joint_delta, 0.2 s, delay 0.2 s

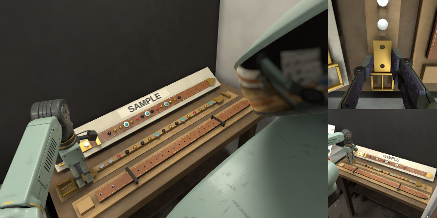R joints -78 102 80 105 76 96 61, 662 192 17, 0 0 -100, -100 0 0, 33. Torso joints 580. Base. Camera 139 205 576, 67 -44 -60, -60 -80 -8

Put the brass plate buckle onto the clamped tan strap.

R485521466510468522493467 B500500500
